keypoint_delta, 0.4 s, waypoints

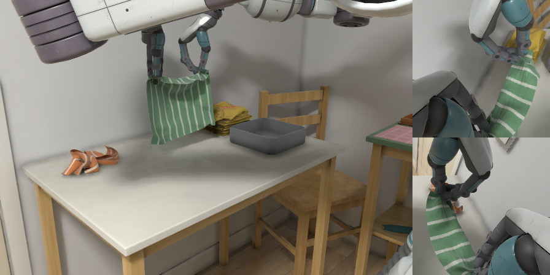R -24 156 1243, 19 98 -4, -97 19 17, 0, tips 22 52 152, 29 70 154, 5 68 153. L -149 157 1124, 2 98 -18, 12 -18 -98, 0, tips 21 -52 151, 29 -69 154, 6 -67 152. Camera 439, 0 30 95, 100 0 0

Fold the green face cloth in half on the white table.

R479501525493502501493500502t501511496i500491497m500499499 L477501521497501509497500509t502489496i500510497m500501500
